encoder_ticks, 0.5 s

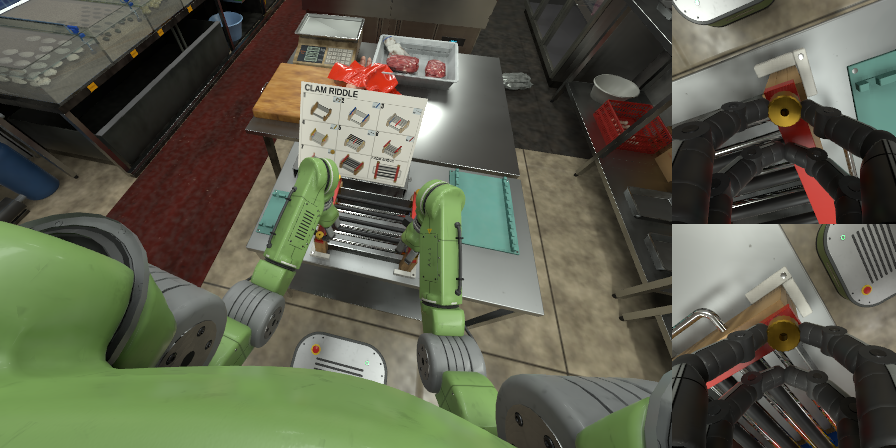R joints -11 -20 56 80 113 155 -23, 435 -130 122, 0 0 -100, -85 53 0, 18, tips 18 -17 146, 18 17 146, -18 6 142, -18 -6 143. L joints -10 -29 77 60 128 137 26, 445 136 122, 0 0 -100, 36 93 0, 19, tips 18 17 146, 18 -17 146, -18 -5 142, -18 6 142. Torso joints 771. Base. Head 13 60. Camera 99 15 793, 49 11 -87, 23 -97 0
1922,1820,2681,2956,3336,3816,1783,18,18,-17,146,18,17,146,-18,6,142,-18,-6,143,1939,1712,2924,2734,3503,3612,2345,19,18,17,146,18,-17,146,-18,-5,142,-18,6,142,771,0,0,2048,2197,2729

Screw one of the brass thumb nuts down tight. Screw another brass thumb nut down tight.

1957,1894,2563,3035,3233,3934,2381,3,18,-3,140,18,-3,138,-18,-2,138,-18,2,139,1914,1635,3009,2701,3534,3567,1673,3,19,3,140,18,4,137,-18,3,139,-18,-3,138,770,0,0,2048,2195,2727
